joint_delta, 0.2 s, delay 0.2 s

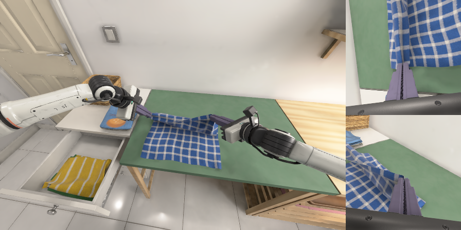R joints 36 63 -58 124 -164 38 51, 545 -184 927, 81 36 -47, 44 -90 6, 2. L joints 75 44 -82 98 -110 57 -46, 583 120 913, 42 -35 -84, -86 12 -49, 2. Torso joints 369. Base. Head 0 45. Camera 151 0 1340, 71 0 -71, 0 -100 0

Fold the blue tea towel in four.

R178383792534505520300498 L488504484518521534518499 B500500500 E500500
